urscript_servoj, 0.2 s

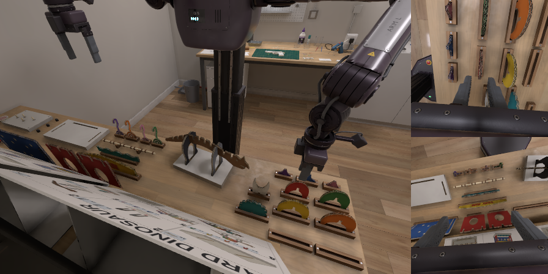R joints -18 133 24 119 -68 35 142, 413 -302 425, 0 0 -100, 0 100 0, 110. L joints 91 82 -124 108 -58 -9 27, 347 410 131, 0 0 -100, 100 7 0, 28. Torso joints 856. Base. Camera 798 323 586, -68 -36 -64, -43 90 -5
servoj([-0.3075, 2.3255, 0.4248, 2.0787, -1.1817, 0.6132, 2.4865]) # right
rq_move(0) # right
servoj([1.5880, 1.4351, -2.1641, 1.8801, -1.0124, -0.1623, 0.4684]) # left
rq_move(190) # left
set_torso([0.856])
set_base([0.000, 0.000, 0.0000])

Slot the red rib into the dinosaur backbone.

servoj([1.5618, 1.4400, -2.1693, 1.8200, -0.9755, -0.1392, 0.4168]) # left
set_base([0.000, 0.000, -0.0002])
